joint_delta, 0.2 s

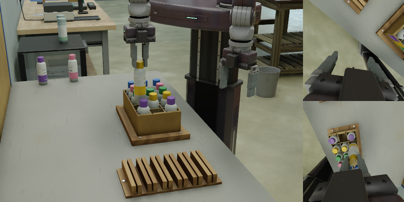R joints -33 25 40 88 -1 28 -19, 380 22 250, 0 -1 -100, 80 -60 0, 26. L joints 33 17 53 111 -16 -1 -26, 265 321 196, 1 0 -100, -15 -99 0, 94. Torso joints 942. Base. Camera 1350 852 625, -72 -58 -37, -63 78 0

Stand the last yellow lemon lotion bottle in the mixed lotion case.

R498519508491502479500490 L501499501501500499500500 B500500500
